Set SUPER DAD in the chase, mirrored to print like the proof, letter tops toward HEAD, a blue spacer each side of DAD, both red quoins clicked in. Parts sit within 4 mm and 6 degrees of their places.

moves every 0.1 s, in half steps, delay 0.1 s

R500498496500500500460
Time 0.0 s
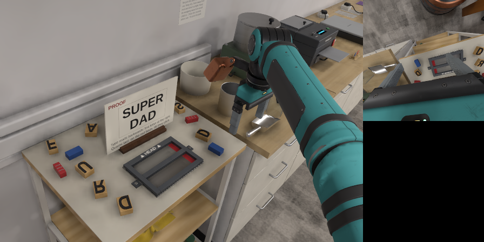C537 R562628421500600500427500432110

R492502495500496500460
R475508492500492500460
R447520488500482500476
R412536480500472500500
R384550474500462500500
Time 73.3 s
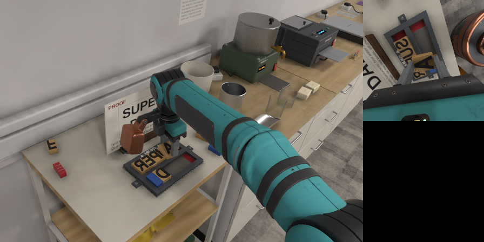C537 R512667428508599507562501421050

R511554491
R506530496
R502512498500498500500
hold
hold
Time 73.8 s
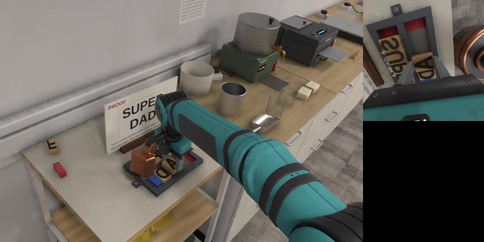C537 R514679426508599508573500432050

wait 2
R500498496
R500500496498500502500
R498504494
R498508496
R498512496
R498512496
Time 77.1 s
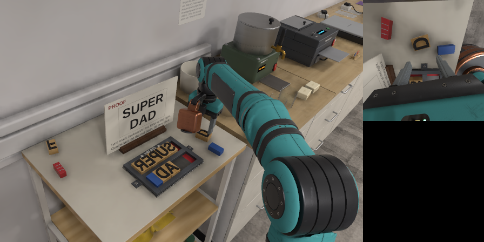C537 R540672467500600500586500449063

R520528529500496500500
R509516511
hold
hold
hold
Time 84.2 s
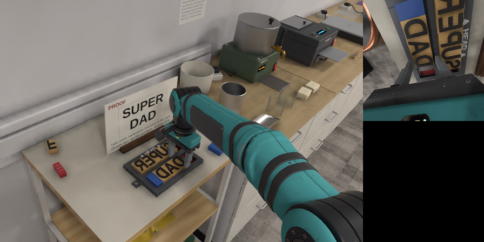C537 R520679432501600501427500568058

R582444556500494500505
R612464576500492500500
R626484585500492500500
R628504587500490500500
R620518580500492500500
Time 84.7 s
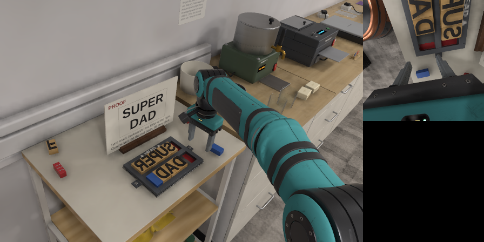C537 R539670445500600500424500565063

R590532560500494500500
R559536538500496498500
R531528518
R513516507
hold
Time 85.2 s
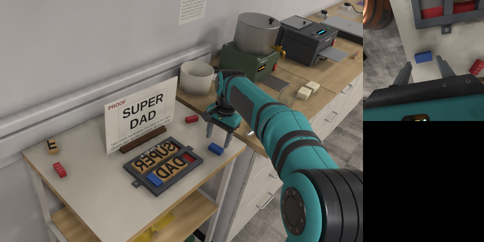C537 R553676455500600500421500562063

hold
hold
hold
R500508498
R500518498
R500532498
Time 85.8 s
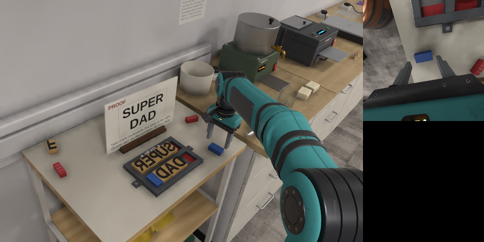C537 R554677456501600500421501562063

R500538498502498502500
R502532498
R502520498502500500460
R500510496500500500460
R500502496500500500460
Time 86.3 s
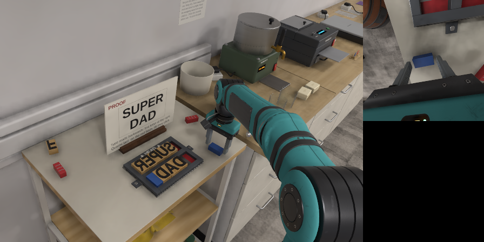C537 R554684456500600500421500561057

R500500496500500500490
R500498498500500500490
R500490498500500500490
R500478496
R496454494
R487434489
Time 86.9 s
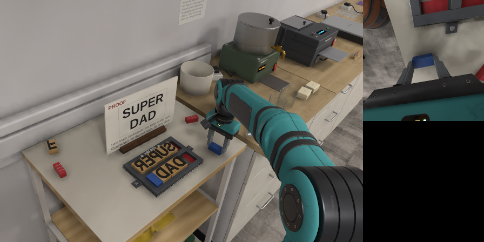C537 R554683456500600500421500561050

R464428476500504500500
R437434458500506500500
R405454438500510500500
R385476426500510500500
R385502426500510500500
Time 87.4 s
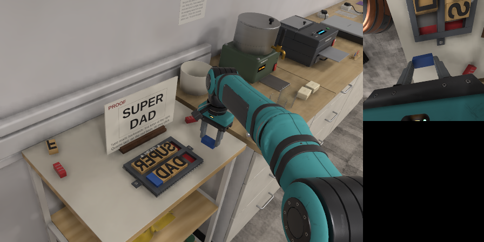C537 R543671449500600501423500564050

R399522435500508502500
R429538453498506502500
R458544471498504502500
R481536485
R491522493
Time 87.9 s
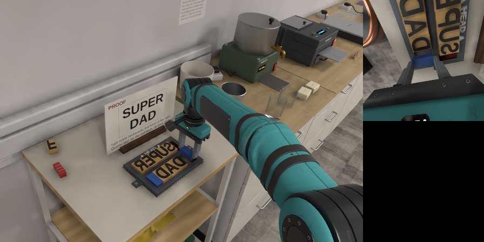C537 R527677439500600500427500568050

hold
R500502496
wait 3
R498498498
R496500496
R496504496
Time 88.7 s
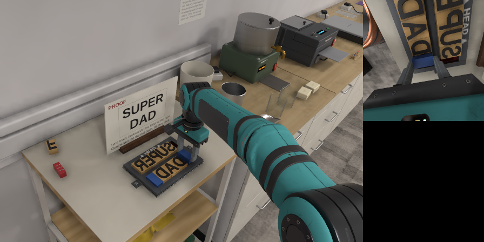C537 R526679439500600500427500568050

R498508496
R498510496
R498512496
R498512494
R498510494
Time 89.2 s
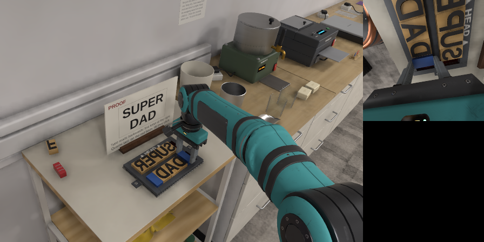C537 R525681438500600500427500568050

hold
R500502496
hold
hold
hold
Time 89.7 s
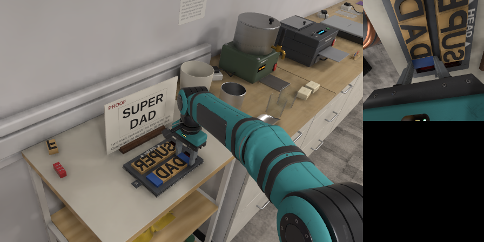C537 R525683438500600500427500568050

R500498498500500500510
R500498498500500500508
hold
hold
R500496496
R500488496
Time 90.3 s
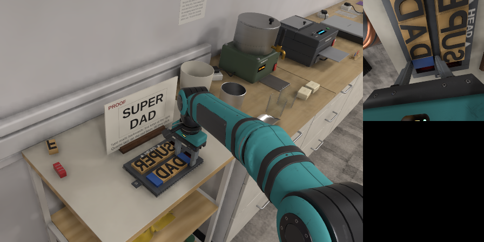C537 R525683438500600500427500568058

R500478498
R504458502500498500500
R515444507500494500500
R538438521502484500500
R563442542502470500505
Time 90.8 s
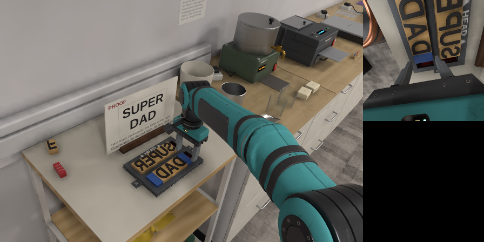C537 R526677439500600500426500567058

R585454566500454500500
R598464589500440500500
R592474610500428500500
R577482625500420500500
R546490635502416498500
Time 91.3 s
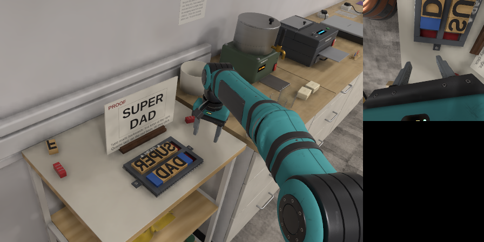C537 R543669455499600500406500535063

R514500643502414498500
R478508642502418498500
R451514638502422500500
R432522623502432500500
R427528603502444500500
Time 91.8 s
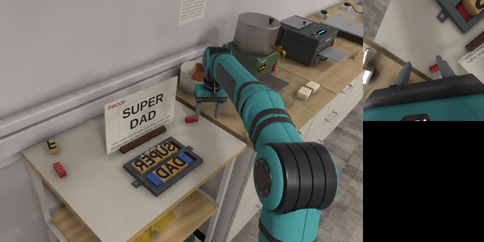C537 R543670483500600500402500479063

R439532572500462500500
R459530545500476500500
R479522521
hold
R496504500
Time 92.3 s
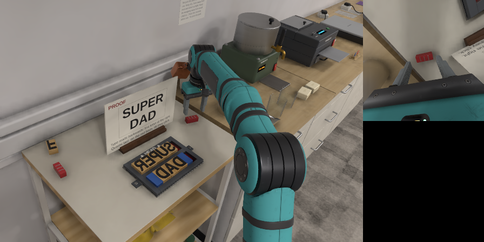C537 R534676496501600500410501457063

hold
hold
hold
R500506498
R500518498
R500532498500500502500
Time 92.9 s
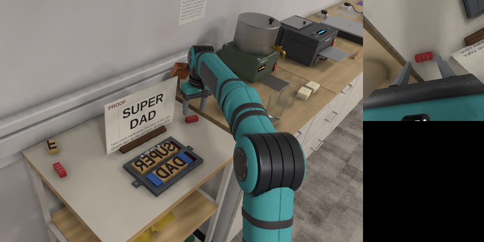C537 R533677496501600500410500457063

R500540498
R500532498
R500520498500500500460
R500508498502500500460
R500502498502500500460
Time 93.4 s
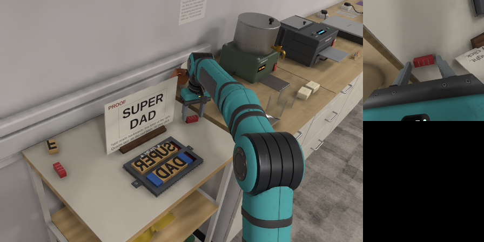C537 R533684496500600500410500457060

R500500498500500500490
R500498498500500500490
R500490498500500500490
R500476496
R502448496500498500500
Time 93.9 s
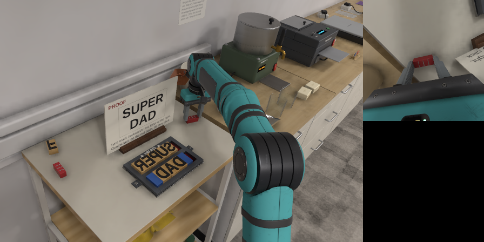C537 R533684496500600500410500457050

R502418494
R503388492500494500500
R503366488500490500500
R506354476500478500500
R509356461500464500500
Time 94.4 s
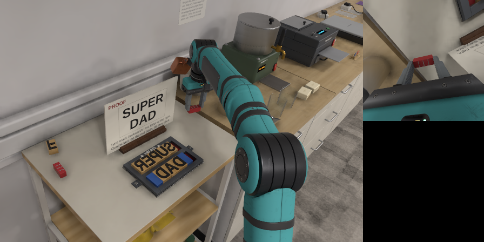C537 R533668495500600500411500454050

R514378439500438500500
R514404419500414500500
R509438405500394500500
R501462398500382500500
R487482399500378500500
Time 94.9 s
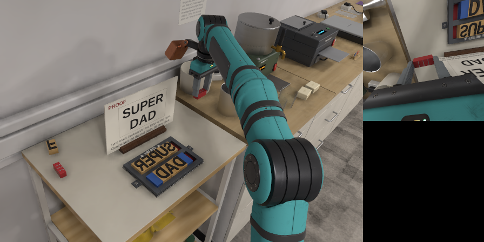C537 R536646484500600500440500420050

R473496404500376498500
R460522413500382500500
R452550421500388500500
R445586432498398500500
R442612442500408500500
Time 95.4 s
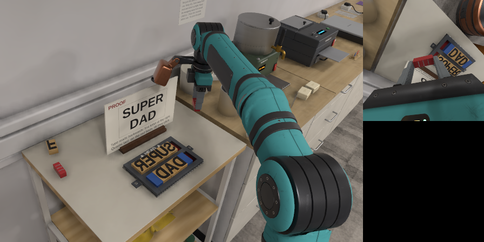C537 R530647466500600501520501402050

R443628452500418500500
R447626460500430500500
R460608469500450500500
R473586480500470500500
R487556489
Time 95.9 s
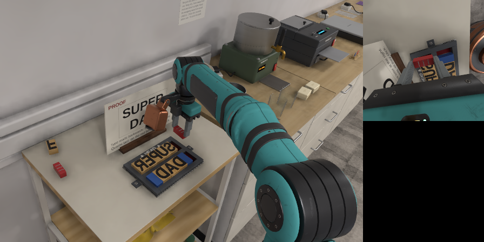C537 R519671456500600501569500427050

R496532494
hold
hold
hold
hold
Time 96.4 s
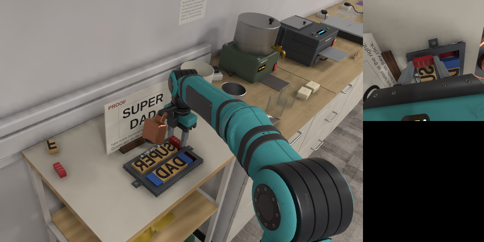C537 R518679455500600500573500432050

hold
R498496496
R493498492
R491498491
R493502490
R495506492
R498510496
R500512498
